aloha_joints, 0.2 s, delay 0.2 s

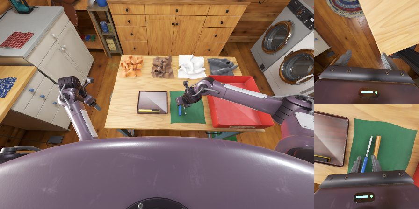R joints 53 47 -84 100 -54 -36 113, 471 -165 63, 29 6 -95, 25 -97 1, 30. L joints 6 -2 32 101 -18 -106 -46, 429 394 114, -1 0 -100, -54 -84 1, 92. Torso joints 845. Base. Head 0 63. Camera 119 0 736, 45 0 -89, 0 -100 0
[0.112, -0.034, 0.559, 1.757, -0.322, -1.851, -0.810, 0.84, 0.924, 0.821, -1.461, 1.740, -0.939, -0.635, 1.968, 0.27, 0.845, 0.000, 0.000, 0.000, -0.001, 1.100]

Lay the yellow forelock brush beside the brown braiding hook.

[0.112, -0.034, 0.559, 1.756, -0.322, -1.850, -0.810, 0.84, 0.978, 0.757, -1.507, 1.732, -0.972, -0.584, 1.827, 0.27, 0.845, 0.000, 0.000, 0.000, 0.000, 1.099]
